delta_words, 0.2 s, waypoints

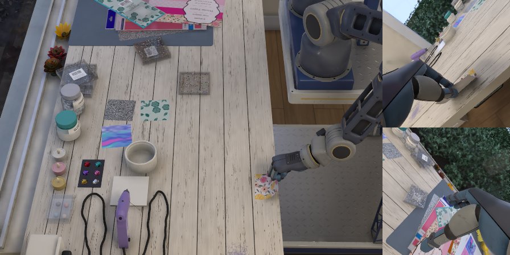R 4 1149 1674, 0 100 0, -100 0 2, 81, tips 13 -10 103, 18 89 104, 3 90 105, -11 90 102. L 208 1368 1065, -23 97 1, 97 23 0, 0, tips 12 -33 106, 14 -44 106, 5 -36 61, -8 -34 54. Camera 1416, -1 74 67, 100 2 0

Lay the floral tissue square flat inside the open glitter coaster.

R right 0 L left 12 up 18 away 1 ccw 1 tipright 6t501495498i500504499m500500500r500500500
